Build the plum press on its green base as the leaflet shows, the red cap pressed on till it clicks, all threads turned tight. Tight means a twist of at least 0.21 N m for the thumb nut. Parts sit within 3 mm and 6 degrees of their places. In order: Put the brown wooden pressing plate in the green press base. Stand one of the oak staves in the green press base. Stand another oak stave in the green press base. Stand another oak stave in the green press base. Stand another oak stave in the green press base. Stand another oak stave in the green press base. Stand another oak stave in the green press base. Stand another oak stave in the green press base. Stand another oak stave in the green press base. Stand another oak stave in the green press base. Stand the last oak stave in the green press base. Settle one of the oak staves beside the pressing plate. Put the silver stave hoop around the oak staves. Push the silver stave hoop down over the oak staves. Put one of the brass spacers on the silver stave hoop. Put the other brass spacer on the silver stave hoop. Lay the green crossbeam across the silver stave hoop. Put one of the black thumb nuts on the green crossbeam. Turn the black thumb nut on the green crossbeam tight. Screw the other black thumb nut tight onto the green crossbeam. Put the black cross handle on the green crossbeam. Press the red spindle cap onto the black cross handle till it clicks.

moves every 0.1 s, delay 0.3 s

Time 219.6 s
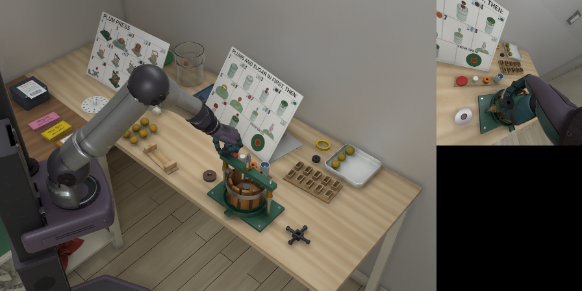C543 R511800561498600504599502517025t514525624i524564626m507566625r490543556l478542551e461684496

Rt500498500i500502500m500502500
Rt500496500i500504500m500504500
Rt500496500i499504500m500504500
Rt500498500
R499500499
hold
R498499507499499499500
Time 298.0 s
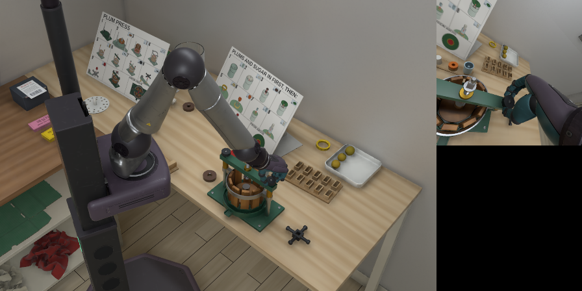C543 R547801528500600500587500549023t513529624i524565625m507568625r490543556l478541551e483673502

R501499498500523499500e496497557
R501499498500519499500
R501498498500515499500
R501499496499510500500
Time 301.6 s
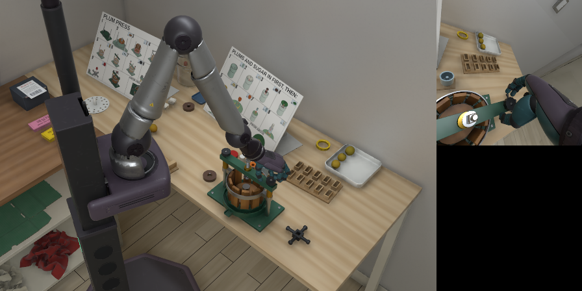C543 R547800531500600499599500510047t515516624i524577626m506578625r490540566l479540558e479670531

R500499499
hold
hold
Rt500504500i500497500m500496500
Rt501509499i500494499m500496499r500500499l501500499
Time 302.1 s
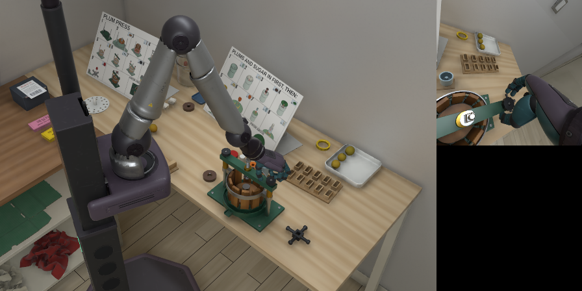C543 R547799530500600499599500510046t515516624i524577626m506578625r490540566l478539560e479670530

Rt500503500i500497500m500497500r500500499l501500500
Rt501511498i499494499m500495499l501500499
R499499499500499500500t500498500i500501500m500500501r500500501l500500501e500500501
R499500498500492500500i500502500e503500491
R499501496501485500500t499494501
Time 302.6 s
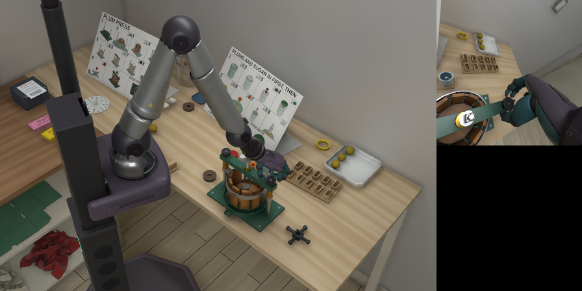C543 R547799530500600499599500510037t515522624i524573625m506574625r490540566l479539559e479670530

R499502493501479500500e509502468
R499502492501476500500e509503463
R498502495501469500500e510504464
R498501497501463500500e511506466
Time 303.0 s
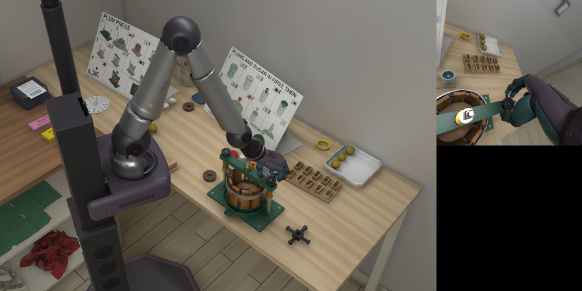C543 R547799529500600499598500519039t515520624i524574625m506574626r490540567l479539560e481670525

R499500499501453500500
R498500499500443500500
R497501499500435501500r500500499
R496501497499431501500
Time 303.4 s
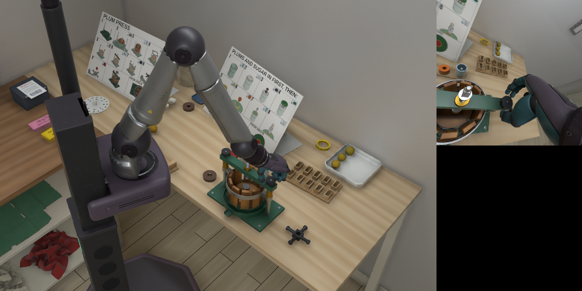C543 R547800528501600500586499551039t515520624i524574625m506574626r490540567l479539560e484672515

R495502496499442501500
R496503496500462501500
R497503497
R498502499
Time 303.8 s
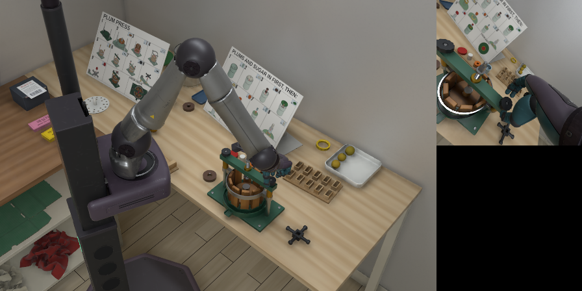C543 R547800529501600501535499594040t515520624i524574625m506574626r490540566l479539560e492677511

hold
hold
hold
hold
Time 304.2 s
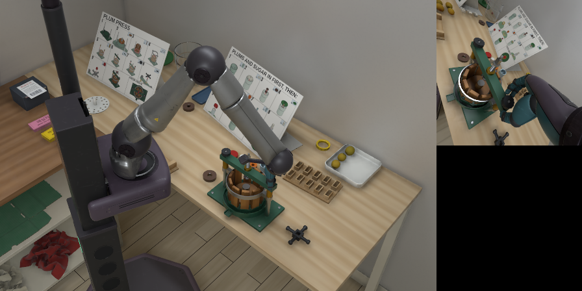C543 R547801528500600501512499599040t515520624i524574625m506574626r490540566l479539560e495679511

Rt500505500i500495500m500494500
hold
Ri500495500m500494500
Rt500504500i500495500m500499499
Rt500504500i500495500
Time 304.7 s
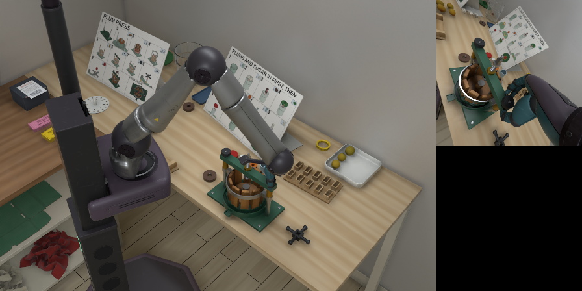C543 R547801528500600501512499599033t515523624i524570625m506570626r490540566l479539560e495680511

Rt500504500i500495500
Rt500499500i500499500
Rt501511497i499493498m500493498r500500499l500500499
Rt502523493i498488496m500488496r500500497l500500497
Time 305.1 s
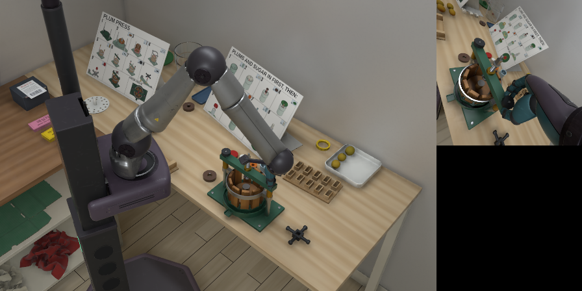C543 R547801528500600501512499599027t515527624i524566626m506569625r490540566l479539560e495680511

Rt503530488i498484494m499485494l501500497
R499499499500501500500t503529489r500500497
R499499500500505500500t502521493i498488496m500489496r500500497l501501498
R499499500500510500500t502519494i498488497m500490497l501500498
R499499500500513500500r500500497l500500498
R498499500500515500500t503522493m500489497r500500497l500500498
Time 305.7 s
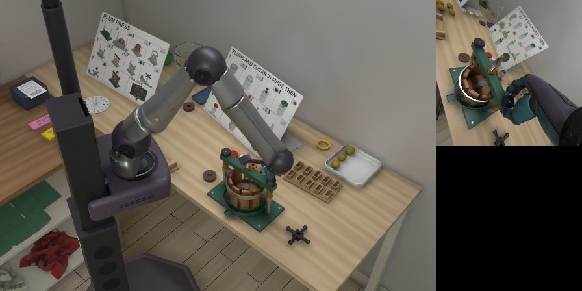C543 R547801528500600501513499599023t515529624i524565625m506568625r490540562l479540557e495679511

R499499500500515500500t505525492i498487496m500487496l500500498
R499499500500516500500t506528490i497485495m500485495r500501497l500501498
R499500499499515500500t508529489m499484494l500501498
R499500499499516500500
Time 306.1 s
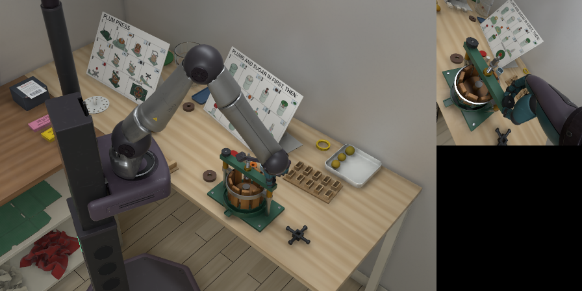C543 R546801528500600501527499596023t512528624i525564625m506569625r490540559l479540554e493678510

R500499499500516500500t510529489r499501499l500501499
R501499499500516500500
R501499498500516500500
R502499498499516500500t508529489r500502499l500500499
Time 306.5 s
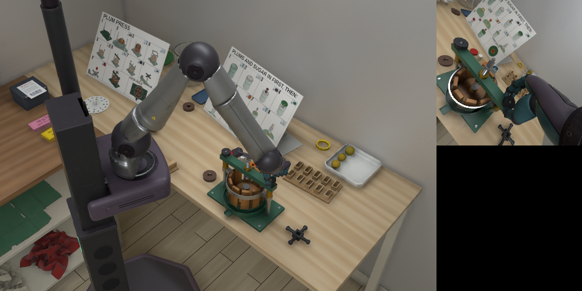C543 R546801528499600501542500591022t513529624i524563625m506569625r490541557l478541552e491676511

R502499497499516499500
R502499497499516499500
R502499497500517499500t510529489i498489496m499483493
R503499496500516500500
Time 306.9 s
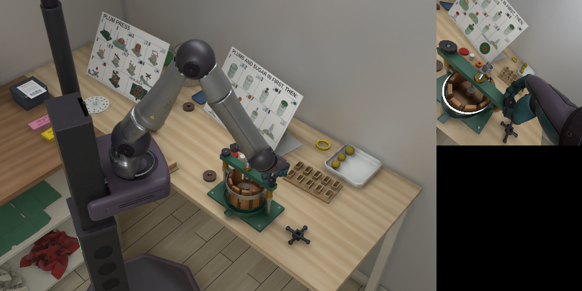C543 R546801529499600501556500583021t512529624i524561625m507569625r490543556l478542551e489675511

R503499496500512500500t512529489
hold
Rt513529488m497481492
R503499495t504527489i497489496m498478492
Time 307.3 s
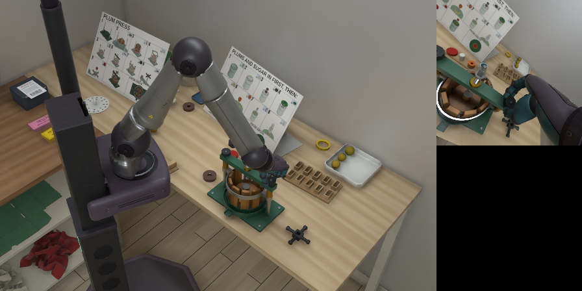C543 R545801529499600501568500573021t511529624i525560624m508570625r490543556l478542551e487673511

hold
Rt494519492i498490496m499483494
Rt494510496
Rt494498501i500499500m499493497r500499502l500499501
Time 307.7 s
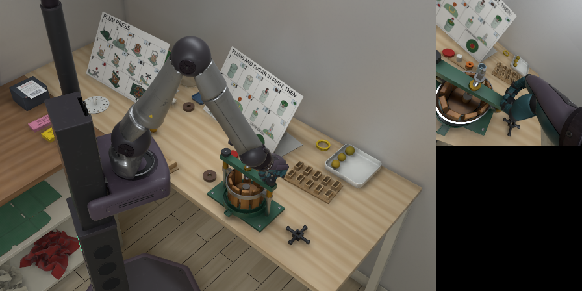C543 R546801530499600502570499572000t526548618i523557624m507565625r490543556l478542551e486673511

Rt490479506i501514502m499506500r500499504l501499503
Rt489467506i501518502m499514500r500498508l501498505
Rt488463505i501516501m499515500r500499505
Rt485458504i500513500l500499503
Rt484456503m500504500r500500502
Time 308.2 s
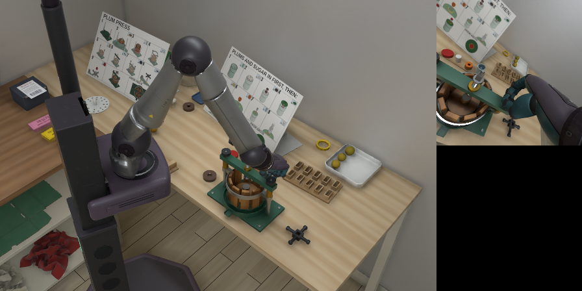C543 R546801530499600502570499571004t527547619i524563625m507568625r490542558l478540553e486673511

Rt494486500l500500502
R499497501t501504501m500499500r500500502
R500487501t503511501r500500502l501500502
R502478497500497500500
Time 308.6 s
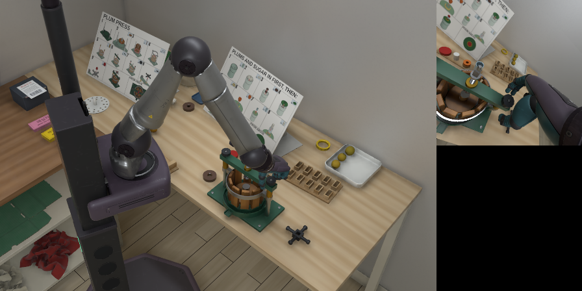C543 R546801527500600501571500571063t513503623i524580625m506581625r490541563l478539556e486673511

R511483490500491499500t501504500r500499501l501500502
R520494482500485499500t500502500l500500501
R527505477500480500500e530519493
R529510473500478500500e536525491
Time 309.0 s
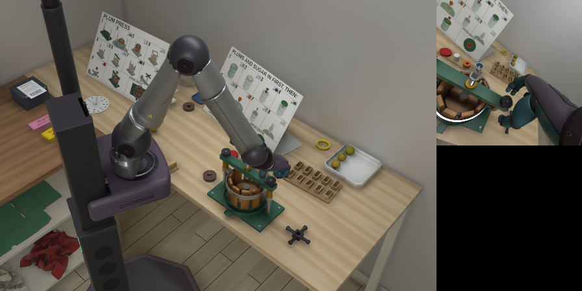C543 R547797528500600501569500572054t515512624i524580625m506581625r490541566l479539559e484672512

R529512473500477500500
R528514473500476500500
R527518474500476500500
R526524475500476500500
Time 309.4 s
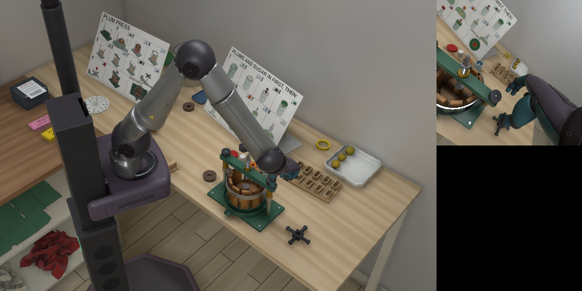C543 R555798521500600501553499585053t515513624i524580625m506580625r490540566l479539559e493678509

R525533477500477500500
R522543480500477500500
R518552483500478500500
R514559487500480499500
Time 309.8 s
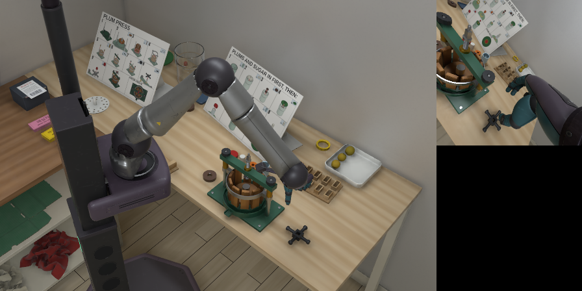C543 R564804513500600501529499596053t515513624i524580625m506580625r490540566l479539559e505690504

R509564491500483499500e531560490
R505563495500486499500
R502553498500490499500
R500538500
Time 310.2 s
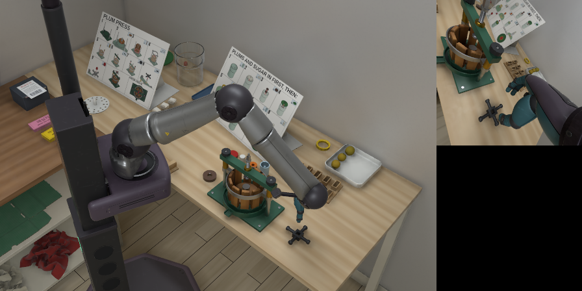C543 R570820508499600501506499600053t515513624i524580625m506580625r490540566l479539559e517708499

R499521500
hold
hold
hold
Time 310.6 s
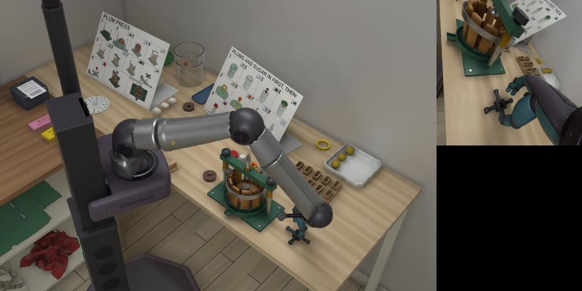C543 R572837507500600501496499600053t515513624i524580625m506580625r490540566l479539559e522720498

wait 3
R499499501
hold
hold
R500501503499500500500
R501503504
R501510504
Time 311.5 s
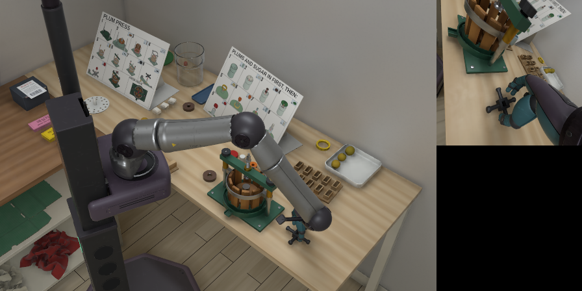C543 R571838507500600501495499600053t515513624i524580625m506580625r490540566l479539559e522721498

R500515502
R499517501
R499514500
R499508500
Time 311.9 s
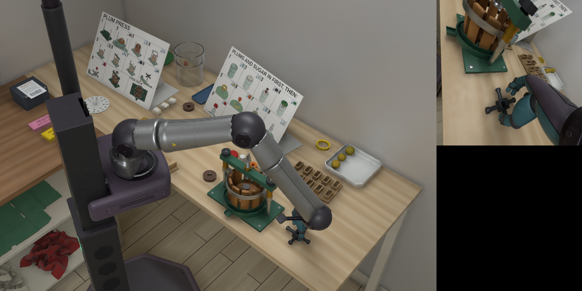C543 R572840508500600500495500600053t515513624i524580625m506580625r490540566l479539559e522723498

hold
R499501500
hold
hold
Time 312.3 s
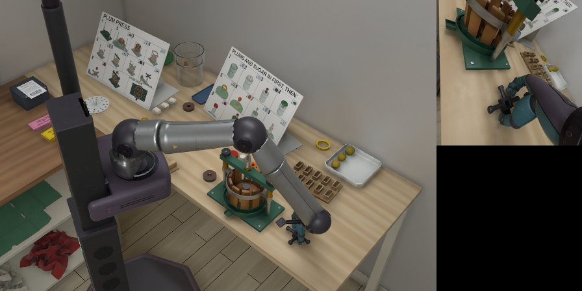C543 R572844508500600500495500600053t515513624i524580625m506580625r490540566l479539559e523726498

Rt500505500i500495500m500495500
hold
Ri500495500m500495500
Rt500504500i500495500m500495500
Rt500504500i500495500m500495500
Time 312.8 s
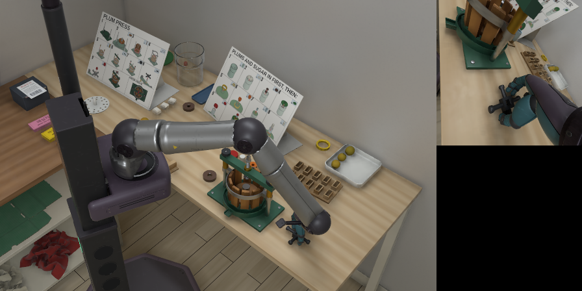C543 R572844508500600500495500600048t515515624i524578625m506578625r490540566l479539559e523726498

Rt500504500i500495500m500495500
Rt500504500i500495500m500495500
Rt500502500i500499500m500499500
Rt501509498i499496499m500497499r500500499l500500499
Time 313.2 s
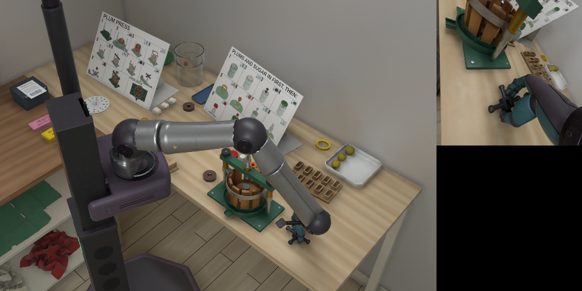C543 R572844508500600500495500600037t515520624i524572626m506572625r490540566l479539559e523726498

Rt501516496i499494498m500495497r500500497l501500497
Rt501518496i499492498m500493497
Rt501517496i499491498m500491497r500500497l501501497
R499490500r500500497l501501497
R499472501m499491498
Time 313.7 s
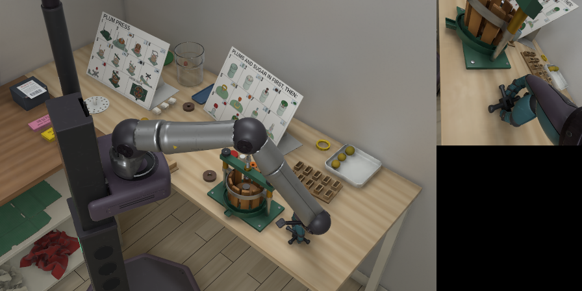C543 R572844508500600500495500600034t515522624i523570625m506571625r490540564l479539558e523726498

R499453501r500500497l500500498e490464509
R498438501
R497431502r500501497l500500498
R495428504
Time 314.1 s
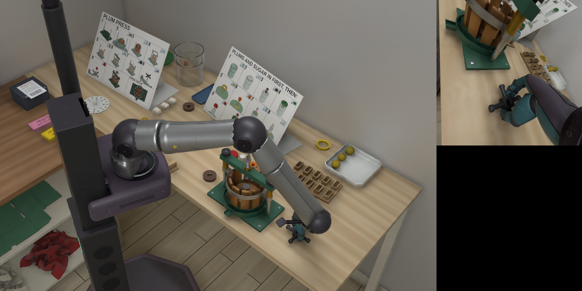C543 R572840508500600500495500600033t515522624i523569625m507570625r490540561l479540554e522721499

R491427508500500501500
R486428512r499501498l500501499
R479432518e468449519
R472436524
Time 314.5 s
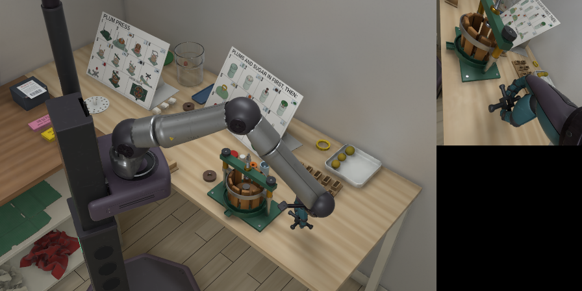C543 R572822508500600500495500600033t515522624i523569625m506570625r490541558l479540553e517709501

R466443529r500502499l500501499
R460450534
R454459539
R450467543
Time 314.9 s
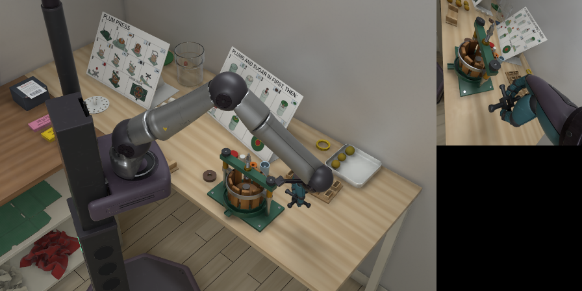C543 R565798514500600500495500600033t515522624i523569625m506570625r490541556l478541551e504688507

R447473545
R446476546
R445478546500501500500
R445479546
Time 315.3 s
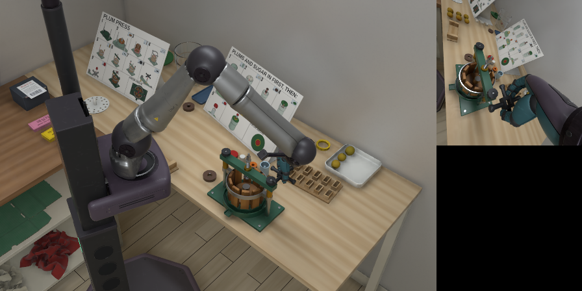C543 R553787524500600500496500600033t515522624i523569625m506570625r490543556l478542551e493678512

R454486538
R470499524
R485508511
hold
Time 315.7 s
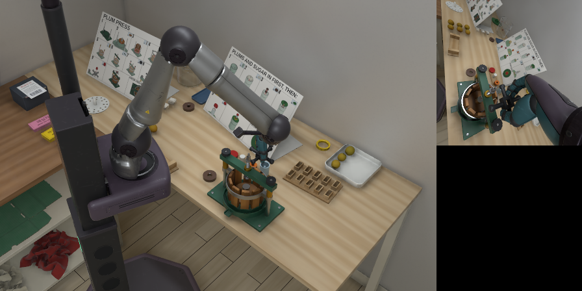C543 R535779541500600500496500600033t515522624i523569625m506570625r490543556l478542551e474666518

hold
hold
Rt500516496i501493498
hold
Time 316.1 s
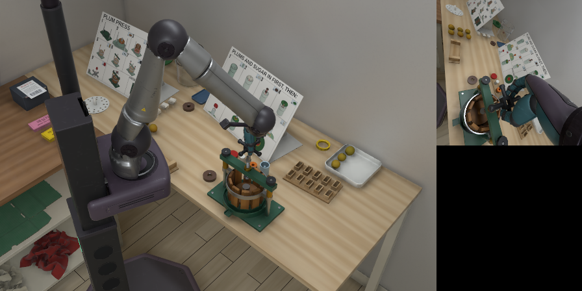C543 R529780545500600500496500600033t515522624i523569625m506570625r490543556l478542551e472666518

hold
hold
hold
R500500499
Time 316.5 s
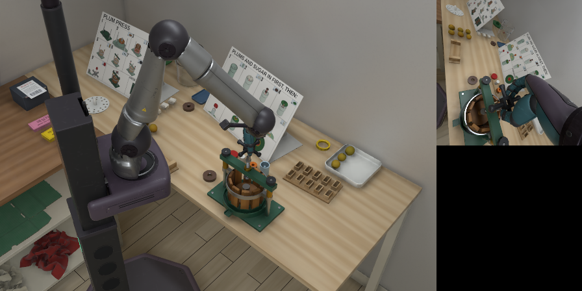C543 R529780545500600500496500600033t515522624i524569625m507570625r490543556l478542551e473666518

hold
hold
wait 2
R498502498498501499500
R497506497496501499500
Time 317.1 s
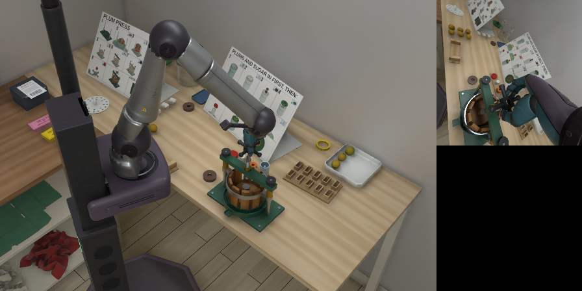C543 R529781545500600500496500600033t514522624i524569625m507570625r490543556l478542551e473666518

R496509497496501499500
R497510498
R498510499t502517497i500494499m499491497
R499509500
R499509500
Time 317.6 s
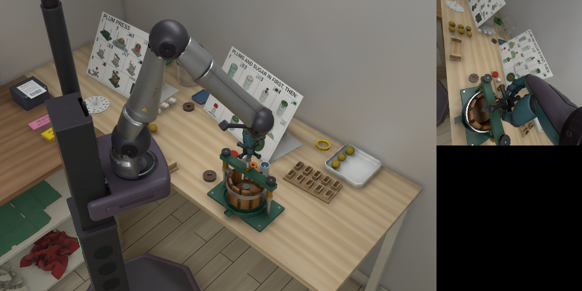C543 R529783544501600496497504600033t514522624i524569625m507570625r490543556l478542551e473666519

R499509499
R499510499
R499510499e508504503
R499510499
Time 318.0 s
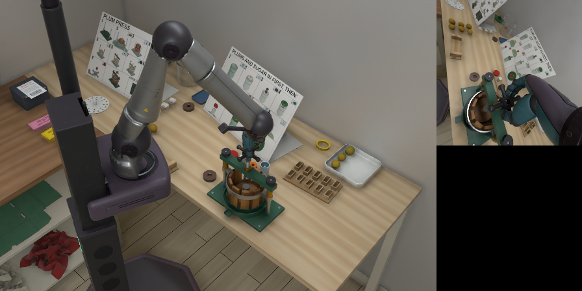C543 R529786544501600496497504600033t515522624i524570625m507570625r490543556l478542551e475667519

R498510499
R498507499
hold
hold
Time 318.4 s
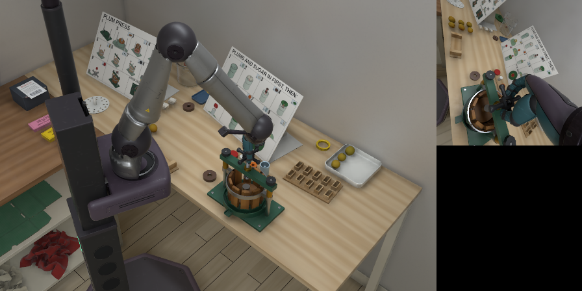C543 R529789544501600496497504600033t515522624i524570625m507570625r490543556l478542551e478668519

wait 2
R499500499t501508499i500496500m499495499
Rt501500500i500499500m500499500
Rt500498500i500502500m500502500
Rt500496500i500505500m500504500
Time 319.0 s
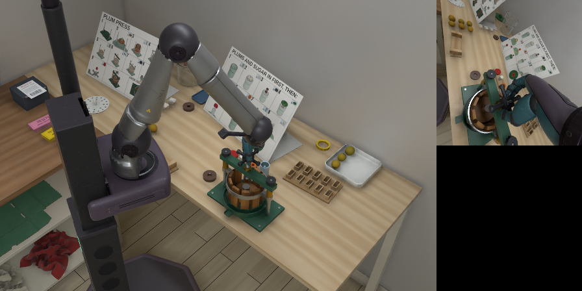C543 R529790544501600496497504600033t514522624i524570625m507570625r490543556l478542551e478669519

Rt500492500i500510500m500510500r500499502l500499501
Ri500511500m500510500r500497503l501497503
Ri500506500m500506500r500498506l501498505
Rt501499500i500501500m500501500r500499504
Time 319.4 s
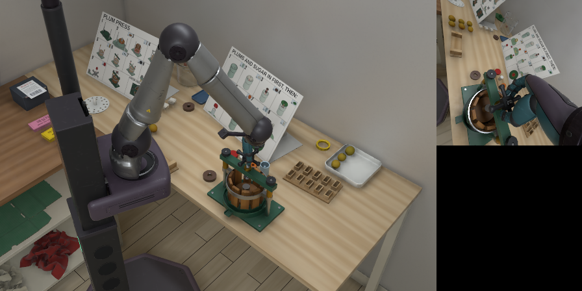C543 R529790544501600496497504600040t514519624i524573625m507573625r490543556l478542551e478669519

Rl500500502
Rr500500502l500500503
R499492500
R499478500r500500502l500500503
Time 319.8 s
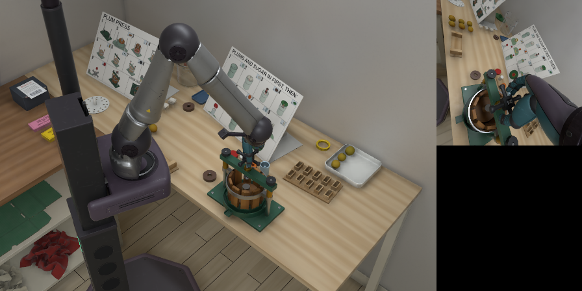C543 R529791544501600496497504600053t515513625i524581625m507581625r490541561l479539556e479669519

R496462504r500500502
R489451513r500500502
R482444522r500500502l501500501
R477441529
